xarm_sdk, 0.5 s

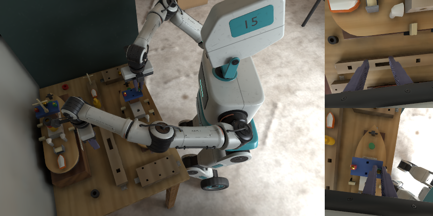R 435 -65 171, 5 -16 -99, -94 -34 0, 12. L 624 190 137, -1 0 -100, 38 -92 0, 56. Base. Camera 346 599 1011, -2 -54 -84, -100 4 0
right.set_servo_cartesian([434.8, -64.7, 170.9, 179.8, -9.5, -69.9])
right.set_gripper_position(79)
left.set_servo_cartesian([623.5, 189.8, 137.0, 179.9, 0.4, 22.5])
left.set_gripper_position(374)
base.move(0.0, 0.0, 0.0)

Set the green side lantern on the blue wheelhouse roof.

right.set_servo_cartesian([434.7, -64.9, 164.3, 179.8, -9.5, -69.8])
right.set_gripper_position(0)
base.move(-0.1, 0.0, 0.0)
